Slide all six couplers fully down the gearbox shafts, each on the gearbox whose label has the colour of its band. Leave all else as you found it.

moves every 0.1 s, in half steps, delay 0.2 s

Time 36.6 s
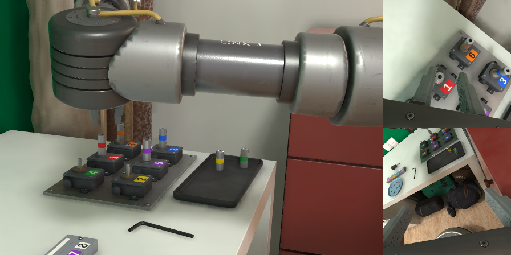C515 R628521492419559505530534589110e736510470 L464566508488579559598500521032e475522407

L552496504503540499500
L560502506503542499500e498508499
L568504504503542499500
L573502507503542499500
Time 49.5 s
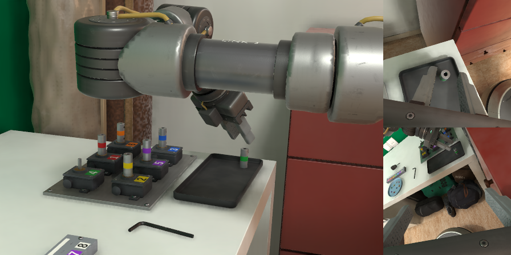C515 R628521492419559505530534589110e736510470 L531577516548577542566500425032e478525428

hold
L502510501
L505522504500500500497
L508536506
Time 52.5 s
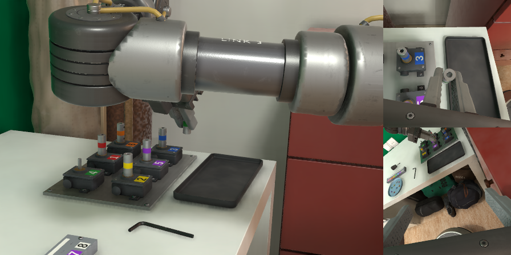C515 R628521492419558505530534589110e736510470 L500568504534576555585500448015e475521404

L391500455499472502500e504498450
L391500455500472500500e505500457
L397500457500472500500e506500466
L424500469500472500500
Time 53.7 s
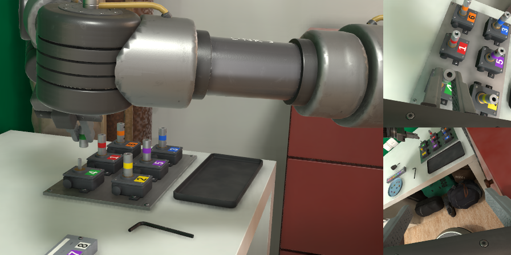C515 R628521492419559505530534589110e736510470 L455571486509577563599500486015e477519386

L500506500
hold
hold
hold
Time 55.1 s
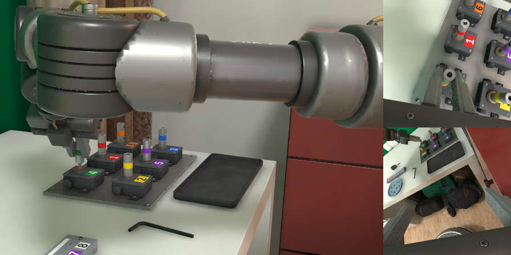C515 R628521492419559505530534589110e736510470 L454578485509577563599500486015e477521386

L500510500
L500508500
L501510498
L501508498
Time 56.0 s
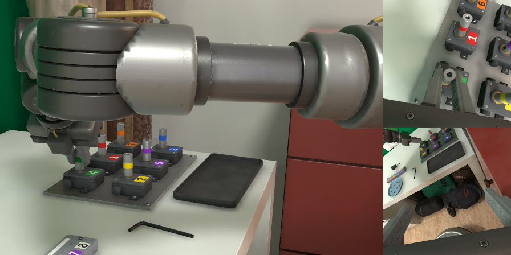C515 R628521492419558505530534589110e736510470 L454581485509576564599500486015e477522385

hold
hold
L501496498
L501488498
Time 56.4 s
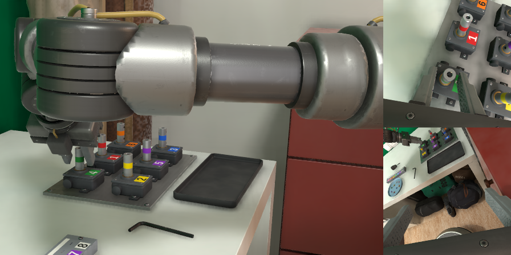C515 R628521492419559505530534589110e736510470 L454581485509576564599500486032e477522385

L501476498500500500503e502498501
L501452498e500494500
L500428496500500500520
L497408486
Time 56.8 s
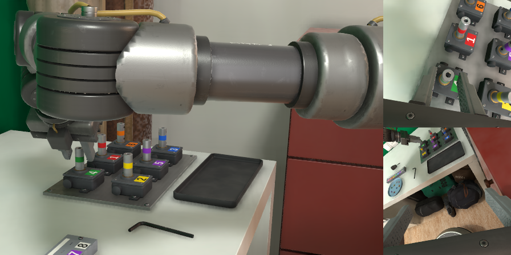C515 R628521492419559505530534589110e736510470 L454577485509576564599500486032e477521385

L497398475498500499517
L497402471
L498418473500502500505
L498440480
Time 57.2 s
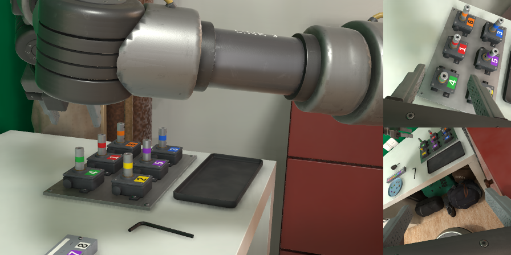C515 R628521492419559505530534589110e736510470 L454559482509577564599500486066e478516384

L499464487
L498482495
hold
hold
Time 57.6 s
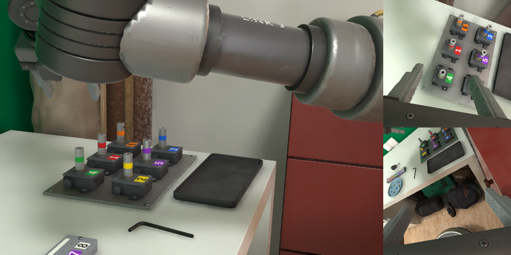C515 R628521492419559505530534589110e736510470 L453548478509577564599500486071e479510383

L502500501
hold
hold
hold
hold
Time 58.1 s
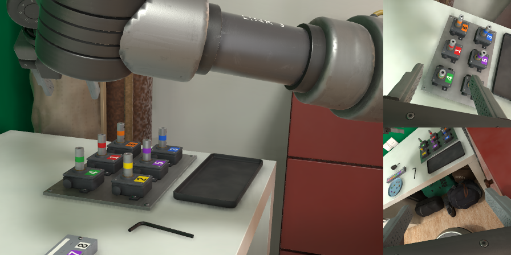C515 R628521492419559505530534589110e736510470 L453548478509577564599500485071e479509383

hold
hold
hold
hold
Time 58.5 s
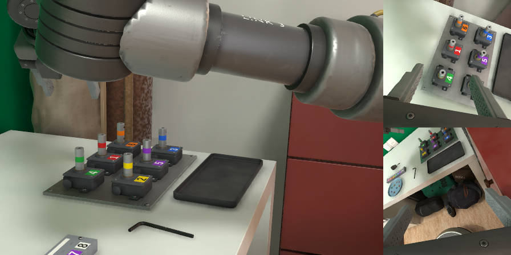C515 R628521492419559505530534589110e736510470 L453548478509577564599500485071e479509383

hold
hold
hold
hold
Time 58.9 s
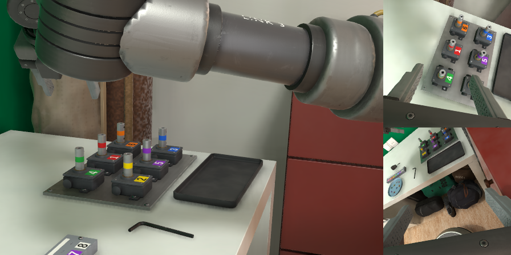C515 R628521492419559505530534589110e736510470 L453548478509577564599500486071e479509383

done
